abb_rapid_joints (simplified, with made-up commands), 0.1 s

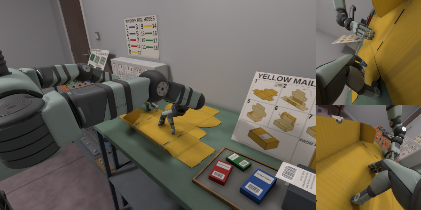R joints 96 -1 -2 43 -60 -38 -37, 564 -36 863, -13 6 -99, 8 100 5, 81, tips 13 -12 102, 18 89 104, 4 89 105, -11 90 102. L joints 90 22 31 42 -31 -46 -87, 648 158 856, 26 -20 -94, -9 97 -24, 31, tips 13 -9 91, 13 -69 91, 5 -37 62, -9 -34 55. Torso joints 725. Base. Camera 79 -575 1317, 58 70 -41, 75 -66 -6
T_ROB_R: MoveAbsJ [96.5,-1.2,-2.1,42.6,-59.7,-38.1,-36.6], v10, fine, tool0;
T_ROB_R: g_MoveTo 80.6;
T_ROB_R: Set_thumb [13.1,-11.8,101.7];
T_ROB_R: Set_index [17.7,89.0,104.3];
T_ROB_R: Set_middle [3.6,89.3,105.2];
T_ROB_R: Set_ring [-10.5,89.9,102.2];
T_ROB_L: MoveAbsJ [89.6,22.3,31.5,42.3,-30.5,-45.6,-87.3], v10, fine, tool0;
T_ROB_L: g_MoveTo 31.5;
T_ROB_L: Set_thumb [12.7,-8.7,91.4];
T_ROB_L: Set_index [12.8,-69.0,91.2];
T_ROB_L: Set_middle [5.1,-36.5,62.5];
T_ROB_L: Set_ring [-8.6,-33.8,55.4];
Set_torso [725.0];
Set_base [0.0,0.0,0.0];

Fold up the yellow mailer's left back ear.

T_ROB_R: MoveAbsJ [93.5,-1.3,-1.2,40.6,-58.4,-40.3,-36.4], v150, fine, tool0;
T_ROB_R: g_MoveTo 73.3;
T_ROB_R: Set_thumb [16.8,-5.2,103.0];
T_ROB_R: Set_middle [5.2,80.7,108.1];
T_ROB_L: MoveAbsJ [86.0,22.5,36.9,38.3,-32.0,-49.0,-86.5], v300, fine, tool0;
T_ROB_L: g_MoveTo 16.5;
T_ROB_L: Set_thumb [12.7,-13.2,90.1];
T_ROB_L: Set_index [12.2,-69.9,91.9];
T_ROB_L: Set_middle [5.1,-37.0,62.2];
T_ROB_L: Set_ring [-8.6,-34.4,55.1];
Set_torso [723.7];
Set_base [-0.1,0.0,0.0];
